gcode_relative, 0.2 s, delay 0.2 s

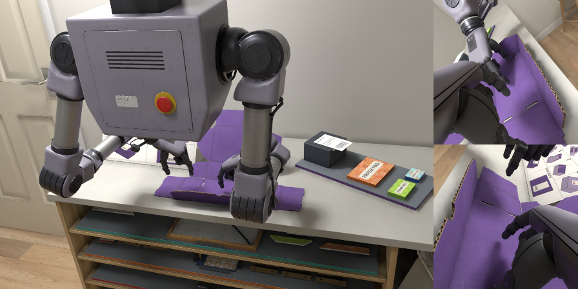R 334 -40 34, 2 0 -100, 34 94 1, 51, tips 15 2 124, 25 91 126, 5 44 75, -11 40 66, -27 37 59. L 310 141 94, 13 -7 -99, -14 99 -8, 46, tips 15 -5 125, 24 -89 126, 5 -43 74, -11 -39 66, -27 -37 59. Base. Camera -794 -418 829, 83 31 -47, 31 -95 -9

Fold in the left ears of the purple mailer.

T1 G91 G1 X-1.6 Y-0.5 Z-11.0 A0.0 B0.0 C0.0 S51.7
T2 G91 G1 X-2.4 Y3.5 Z2.1 A-0.1 B-0.4 C-0.4 S50.7
